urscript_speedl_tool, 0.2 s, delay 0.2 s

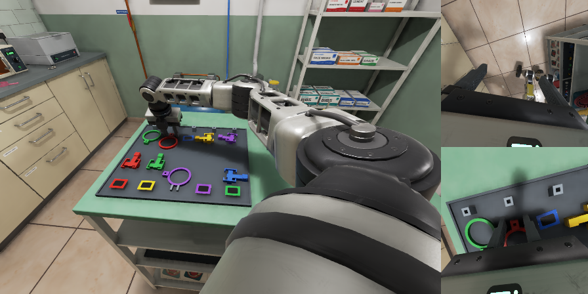R -192 400 563, 2 96 29, 100 0 -8, 36. L -517 212 -160, 0 100 0, 57 0 82, 110. Base. Head -55 40. Camera 1281, 0 64 77, 100 0 0

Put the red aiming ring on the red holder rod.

speedl(in_tool([0.000, 0.000, 0.000, 0.00, 0.00, 0.00]), a=5) # right
rq_move(255) # right
speedl(in_tool([0.000, 0.000, 0.000, 0.00, 0.00, 0.00]), a=5) # left
rq_move(0) # left
set_base([0.000, 0.000, 0.00])
set_head([0.00, 0.00])
